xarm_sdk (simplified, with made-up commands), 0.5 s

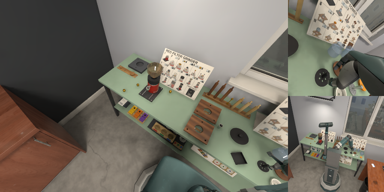R 497 -339 71, 0 0 -100, 77 -64 0, 19, tips 15 23 124, 16 70 125, 6 43 74. Base. Head 37 54. Camera -1 216 861, 47 35 -81, 60 -80 0
arm.set_servo_cartesian([497.0, -338.8, 71.0, 180.0, -0.1, 50.5])
arm.set_gripper_position(164)
arm.move_thumb(15.2, 23.2, 124.3)
arm.move_index(15.7, 70.2, 125.2)
arm.move_middle(6.4, 43.3, 74.4)
base.move(0.0, 0.0, 0.0)
head.move(36.5, 54.3)

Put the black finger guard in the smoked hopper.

arm.set_servo_cartesian([503.2, -333.8, 52.0, 179.8, 0.0, 51.5])
arm.set_gripper_position(121)
arm.move_thumb(15.2, 28.4, 123.8)
arm.move_index(15.7, 66.1, 124.7)
arm.move_middle(6.4, 43.3, 73.4)
